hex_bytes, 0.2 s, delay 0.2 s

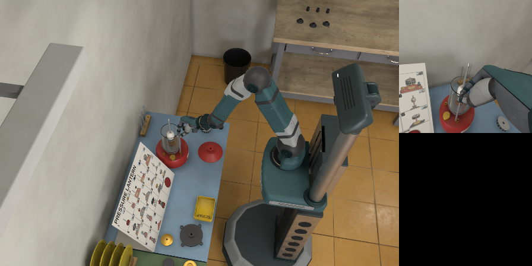R -97 1494 1059, -46 86 -22, -53 -6 85, 0, tips 16 38 125, 16 55 126, 6 44 68. Base. Camera 1763, 0 81 58, 100 0 0

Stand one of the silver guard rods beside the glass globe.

7CE80A8347FE7FE811FF1800800800800800800800800800800800800
